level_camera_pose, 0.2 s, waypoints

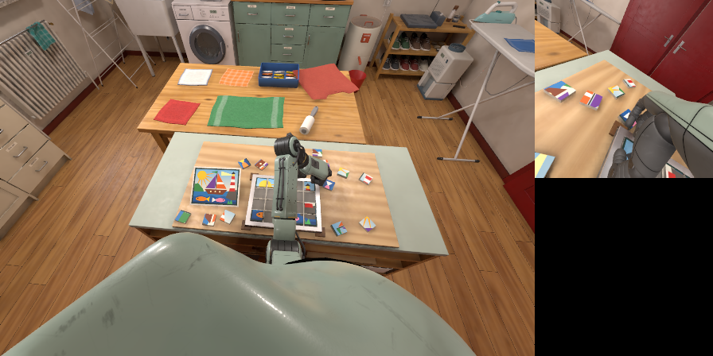R 190 729 500, 0 99 10, 100 1 -9, 29, tips 22 23 129, 22 89 131, 8 53 89, -13 49 79. Base. Head 46 55. Camera 777, 0 82 57, 100 0 0
R548682375500599510600501491029t500500500i500500500m500500500r500500500 B500500500 E500500

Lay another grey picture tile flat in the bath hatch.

R551681386500599512600501490029m500500501
